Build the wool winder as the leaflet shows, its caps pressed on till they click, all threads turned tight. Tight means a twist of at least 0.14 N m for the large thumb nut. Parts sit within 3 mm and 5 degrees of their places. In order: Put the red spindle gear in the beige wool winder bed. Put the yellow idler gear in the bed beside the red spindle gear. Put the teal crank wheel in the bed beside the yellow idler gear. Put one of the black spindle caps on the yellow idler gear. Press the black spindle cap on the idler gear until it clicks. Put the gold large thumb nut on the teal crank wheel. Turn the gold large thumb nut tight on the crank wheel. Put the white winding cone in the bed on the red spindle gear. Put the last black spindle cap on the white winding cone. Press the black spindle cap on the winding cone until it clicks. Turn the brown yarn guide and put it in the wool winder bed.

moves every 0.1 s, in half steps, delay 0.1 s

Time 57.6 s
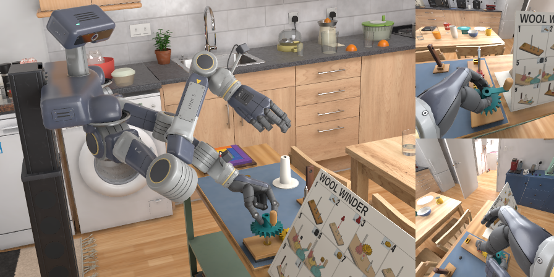C521 R535608554557577529546500411042t515518624i524576626m506576625r490540566l478539560e462622510 L525672545523578442407500463016t516470624i524440625m506438625r490457556l478458551e450633636

L494502508
hold
hold
L491500505
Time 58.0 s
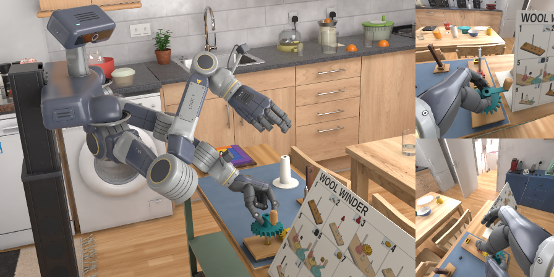C521 R536608553557577529546500411042t515518624i524576626m506576625r490540566l478539560e462622510 L525672546522578442407499463016t516470624i524440625m506438625r490457556l478458551e450634636

L489498504
L487500503
L489500501
L490500500
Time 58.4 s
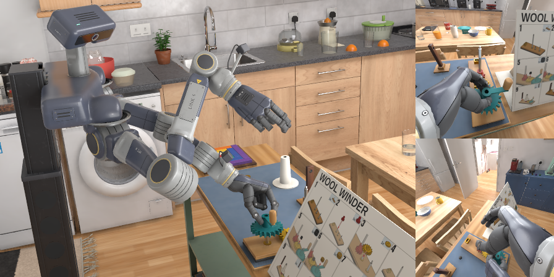C521 R536608554557577529546500411042t515518624i524576626m506576625r490540566l478539560e462622511 L525672546523578442407500463016t515469624i524440625m506438625r490457556l478458551e450634636

L493498499
L494498501
hold
L493498505
